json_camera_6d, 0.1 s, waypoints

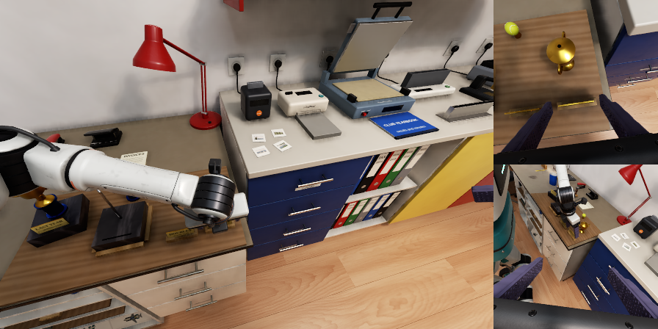R 289 90 225, -64 17 75, 43 -72 54, 128. L -78 157 552, -10 41 91, 97 -17 18, 92. Base. Camera 1299, 0 -72 -69
{"right": {"position": [0.289, 0.090, 0.225], "rotation": [-0.632, -0.668, -0.393, 0.430, -0.724, 0.538], "gripper": 0.128}, "left": {"position": [-0.078, 0.157, 0.552], "rotation": [-0.225, -0.899, 0.376, 0.969, -0.167, 0.181], "gripper": 0.092}, "base": [0.000, 0.000, 0.000]}

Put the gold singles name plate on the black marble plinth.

{"right": {"position": [0.289, 0.089, 0.225], "rotation": [-0.631, -0.668, -0.394, 0.430, -0.724, 0.539], "gripper": 0.128}, "left": {"position": [-0.080, 0.163, 0.566], "rotation": [-0.220, -0.906, 0.363, 0.971, -0.167, 0.172], "gripper": 0.092}, "base": [0.000, 0.000, 0.000]}
